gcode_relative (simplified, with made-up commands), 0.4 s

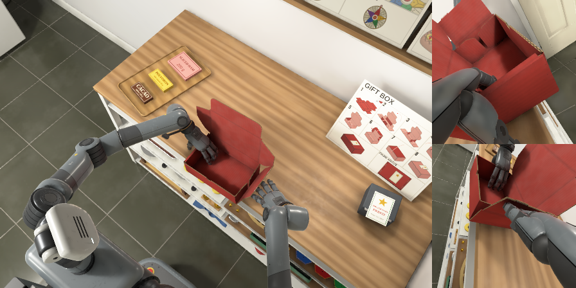R 552 -277 937, 0 -1 -100, 55 83 -1, 25, tips 59 103 74, 33 137 103, 6 153 101, -22 144 97. L 626 103 839, -1 -5 -100, -2 100 -5, 96, tips 17 11 122, 29 -104 124, 6 -104 124, -18 -104 121. Base. Camera 107 -406 2245, 37 30 -88, 59 -81 -3

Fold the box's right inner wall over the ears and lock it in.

T1 G91 G1 X0.4 Y-0.1 Z-0.3 A0.0 B0.0 C0.0 S32.1
T1 M100 (thumb) 14.9 -17.3 10.5
T1 M100 (index) -1.6 -11.9 12.8
T1 M100 (middle) 0.0 -7.2 5.9
T1 M100 (ring) 0.7 -3.0 3.4
